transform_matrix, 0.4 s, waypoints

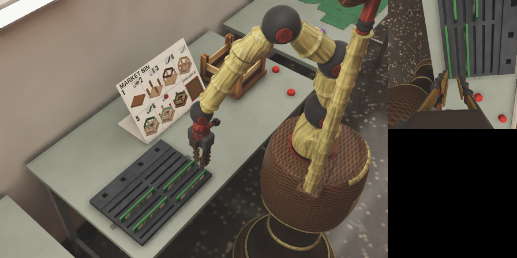R 391 223 946, 1 -1 -100, 98 -21 1, 24. Base. Camera -118 1140 2306, 34 -57 -75, -86 -50 0
matrix: 0.212 0.977 0.010 0.391 0.977 -0.212 -0.012 0.223 -0.010 0.012 -1.000 0.946; gripper: 0.024
base: 0.000 0.000 0.000

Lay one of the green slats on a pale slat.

matrix: 0.169 0.986 0.000 0.389 0.986 -0.169 0.002 0.246 0.002 0.000 -1.000 0.909
